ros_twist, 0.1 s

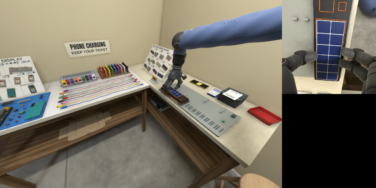R 804 41 45, 1 -2 -100, -79 61 -1, 51, tips 0 -38 162, 15 35 162, -15 35 162. Camera 137 31 475, 74 31 -60, 38 -92 0

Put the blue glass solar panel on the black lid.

twist: {linear: {x: 0.003, y: 0.000, z: 0.008}, angular: {x: 0.00, y: 0.00, z: 0.00}}
gripper: {position: 0.052}
thumb: {thumb_x: 0.000, thumb_y: -0.020, thumb_z: 0.016}
index: {index_x: 0.000, index_y: 0.021, index_z: 0.020}
middle: {middle_x: 0.000, middle_y: 0.021, middle_z: 0.020}
